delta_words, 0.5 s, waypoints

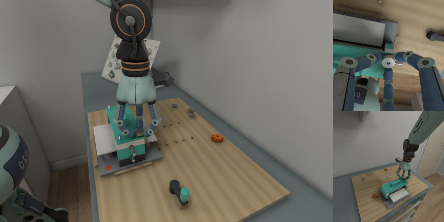R -63 264 371, 0 100 0, 8 0 -100, 30, tips 0 -23 147, 20 11 147, -20 11 147. Base. Camera 1237, 1 49 87, 100 -3 0

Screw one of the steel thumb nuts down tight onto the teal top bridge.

R right 0 ccw 62 open 1t500501500i500500500m500500500 B500500500
